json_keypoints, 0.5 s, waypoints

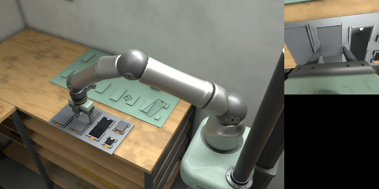R 651 117 30, 0 -1 -100, -100 2 0, 74. Base. Camera -19 728 990, 36 -63 -69, -87 -49 -1
{"arm": {"points": [651.7, 118.2, 149.8, 698.4, 116.2, 29.7, 604.2, 118.2, 30.0]}, "base": [0.0, 0.0, 0.000]}

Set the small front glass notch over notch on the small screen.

{"arm": {"points": [609.2, 79.3, 176.8, 655.8, 77.1, 56.6, 561.6, 79.1, 57.0]}, "base": [0.0, 0.1, 0.000]}
